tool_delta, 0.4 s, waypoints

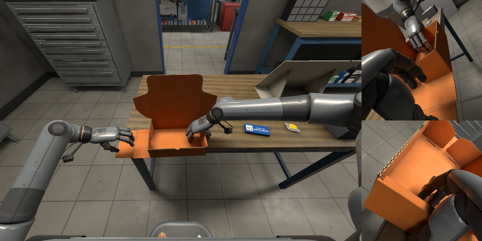R 90 570 382, 8 100 1, -100 8 0, 57, tips 17 12 123, 28 90 124, 6 81 124, -15 76 121. L -249 525 314, 32 94 10, -89 34 -30, 58, tips 17 -9 124, 27 -84 125, 6 -84 124, -16 -84 121. Base. Head 0 49. Camera 1391, 0 75 66, 100 0 0

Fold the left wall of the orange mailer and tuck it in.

R499495514505500500496t500500500i499491501m500500500r500500500 L489557500533503504499t500500500i500500500m500501500r500499500 B500500500
